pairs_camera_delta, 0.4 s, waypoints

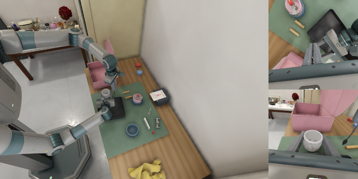R -234 21 1140, -17 -55 82, 99 -9 14, 65. L -150 -7 1029, -2 62 79, -37 73 -58, 3. Base. Camera 989, 6 -60 -80

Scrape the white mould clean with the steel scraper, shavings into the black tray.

R: position x=+2 y=+3 z=+4 rotation rx=-1.1 ry=+0.5 rz=+0.2 grip=-9 | L: position x=+4 y=+1 z=-1 rotation rx=-0.1 ry=+0.3 rz=-0.2 grip=-3 | base forward=+0 left=+0 turn_left=+0.0
